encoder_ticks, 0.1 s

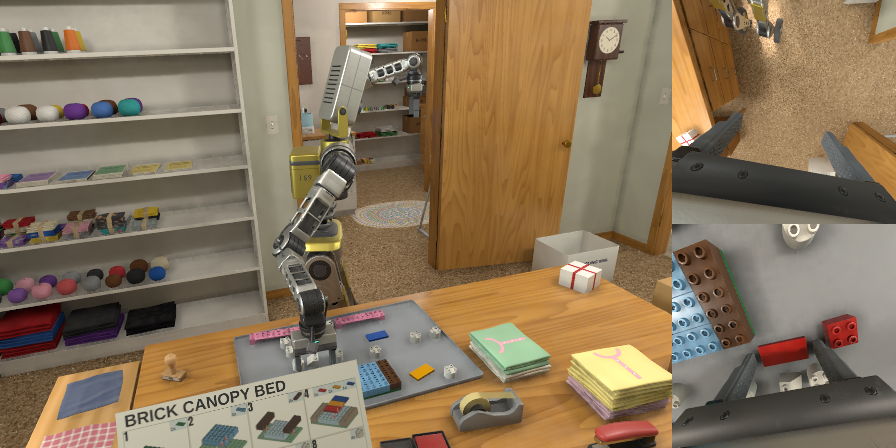R joints -40 25 73 76 -135 87 5, -34 -641 22, 0 0 -100, -97 -25 0, 78. L joints -14 138 35 80 136 -106 19, 385 337 568, 0 0 -100, 0 100 0, 110. Torso joints 469. Base. Camera 48 -1600 795, -1 94 -35, 100 -1 -4
1591,2331,2882,2914,516,3040,2101,78,1885,3622,2443,2962,3591,838,2262,110,469,0,0,2048

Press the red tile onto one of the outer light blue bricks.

1591,2331,2882,2913,516,3040,2101,54,1885,3622,2443,2962,3591,838,2262,110,469,0,0,2048
